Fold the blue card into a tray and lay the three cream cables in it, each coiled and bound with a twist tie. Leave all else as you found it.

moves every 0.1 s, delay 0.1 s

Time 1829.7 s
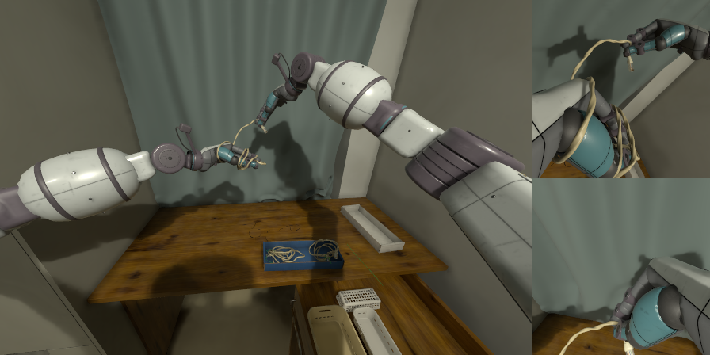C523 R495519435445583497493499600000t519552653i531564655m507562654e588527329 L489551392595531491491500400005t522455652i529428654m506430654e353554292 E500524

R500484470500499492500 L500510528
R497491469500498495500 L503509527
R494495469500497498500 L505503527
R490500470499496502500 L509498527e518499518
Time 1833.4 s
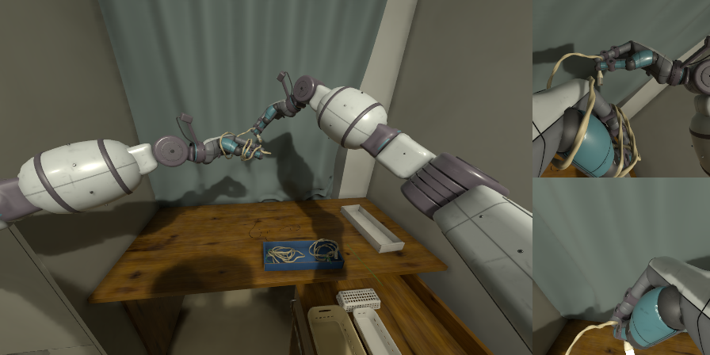C523 R490529438430571493490500599000t519552653i531564655m507562654e591542330 L492541390596525491491501400005t522455652i529428654m506430654e354550294 E500524

R495559493496497530500e516583487 L509452508499500491500
R495556480496495529500e513584481 L506454518499500491500
R495553471496493526500 L505457525499500492500
R495544462496492521500 L505464534500500493500
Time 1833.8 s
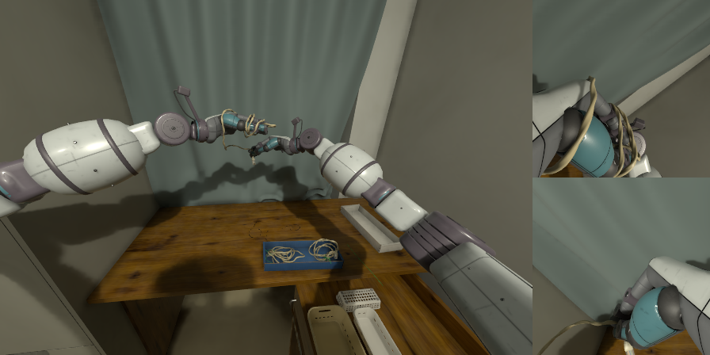C524 R487553436408537486485500599000t519552653i531564655m507562654e596574325 L496521393599513491491500400005t522455652i529428654m506430654e358546298 E500524

R494537456496491516500 L506471540500500495500
R494527450497490512500 L506479546499500496500e532504529
R494520446498490508500 L506484549
R494509442499492505500e521524475 L506493550500499498500
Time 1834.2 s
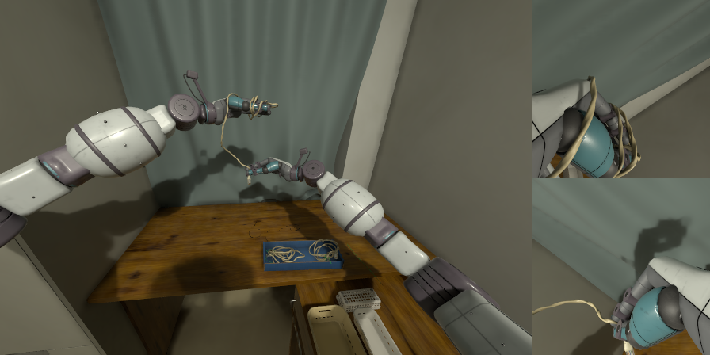C524 R484568415405513472472500596000t519552653i531564655m507562654e599599314 L499507411599505490490500401005t522455652i529428654m506430654e370548309 E500524

R495499441e528511477 L505500550
R496487443501497498500e534494482 L504510549500499501500
R496479445502498493500 L504521546500499503500
R497463452505499487500 L503529541501498504500
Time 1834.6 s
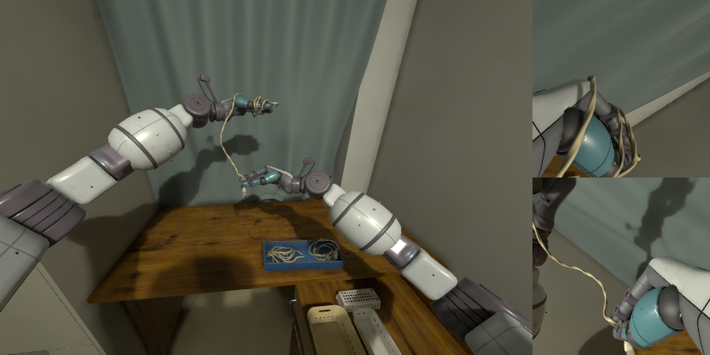C523 R482568395406511468467500595000t519552653i531564655m507562654e610604306 L500508430599504489489500401005t522455652i529428654m506430654e386552321 E500524

R497455457507499481500 L501537537501498506500
R500449464508500477500 L498541530501499507500
R503447471508502474500 L494542523501499508500e514506506
R509447479507504473500 L490545517501499509500e505506502
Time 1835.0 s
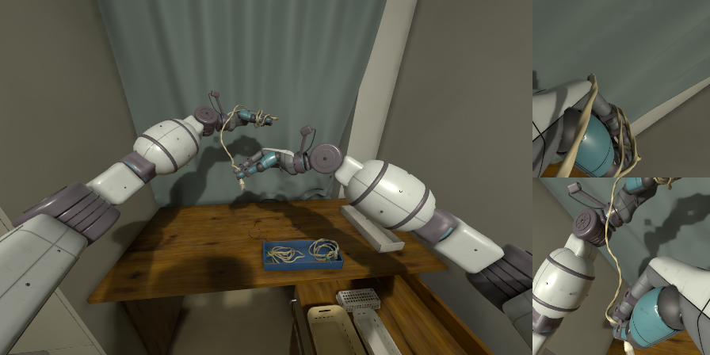C524 R481549376413540471468500595000t519552653i531564655m507562654e622582308 L501524446599514490490501401005t522455652i529428654m506430654e399556327 E500524

R512446485507506473500 L486542511501499509500e499507499
R515450491507507473500 L483543506501499509500e494510497
R516455494507507475500 L481543503501499508500e490511495
R517464498506507477500 L479543500500500507500e487513493
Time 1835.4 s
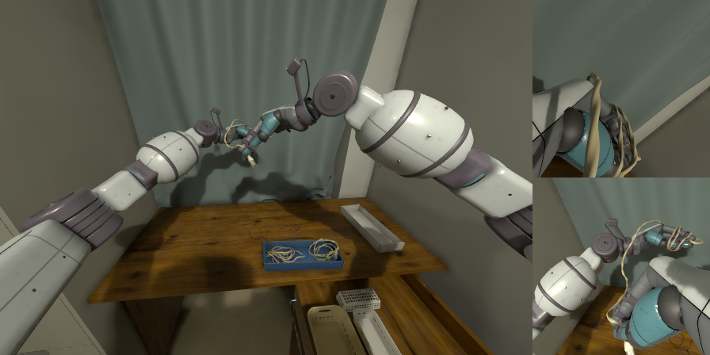C523 R487531371430569482476501597000t519552653i531564655m507562654e623551313 L496541450597524491490501400005t522455652i529428654m506430654e400560327 E500524

R518473503504507480500 L478542497500500506500e484515491
R520482508503506484500 L476541493500500506500
R521489511502506486500 L474540490501500505500
R522495512501506488500 L474540488501500504500
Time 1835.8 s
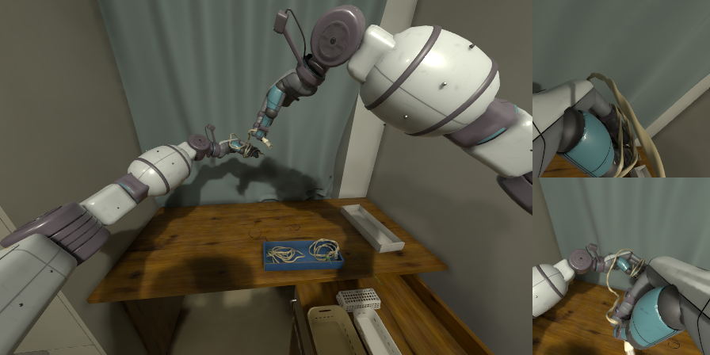C523 R497520373452588494487500599000t519552653i531564655m507562654e620531313 L485561448594534491491500400005t522455652i529428654m506430654e393566323 E500524

R521496513501506489500 L474540487500500503500
R520498513501505490500 L474537488500500503500e479515484
R519498513501504491500 L475536488500501503500e481513485
R517500513501504492500 L477533488500501502500
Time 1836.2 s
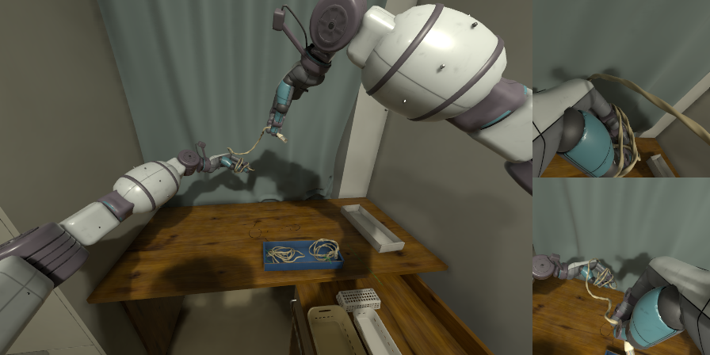C523 R506518378466594498496501600000t519552653i531564655m507562654e619524313 L474578443592538492491501400005t522455652i529428654m506430654e384574316 E500524

R516501513501503493500e501492497 L479532488500500502500
R514501512501502495500e502495497 L480527489
R513502512e502498498 L482524488
R511504512500501499500 L484525488
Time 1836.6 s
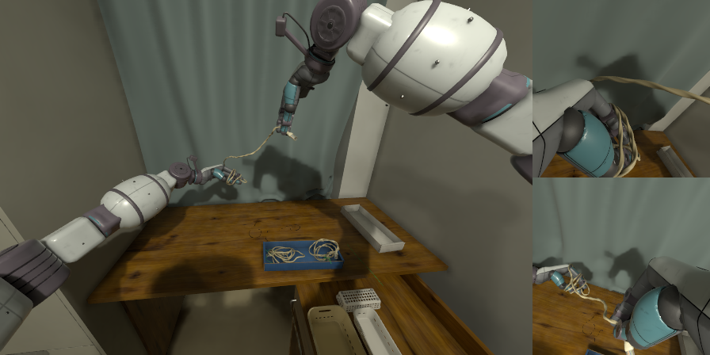C523 R513519383474596500500500600000t519552653i531564655m507562654e619521312 L465590438591540492491501400005t522455652i529428654m506430654e377580310 E500524

R510505512 L486523489
R509505512 L485520490
R509505511 L486519490
R506503507 L492512493
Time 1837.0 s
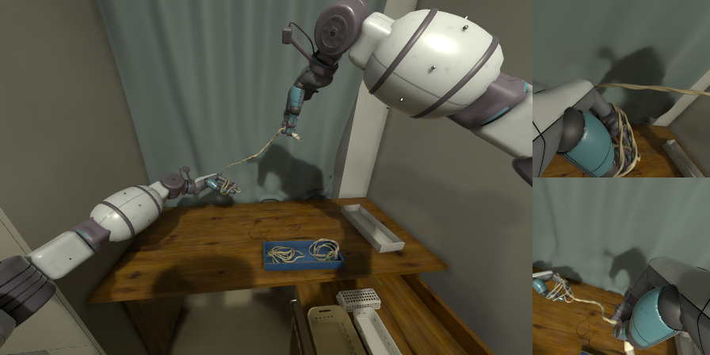C523 R517521388474597500500500600000t519552653i531564655m507562654e620522311 L459599433591541492491501400005t522455652i529428654m506430654e372586304 E500524

hold
hold
L500501500
hold
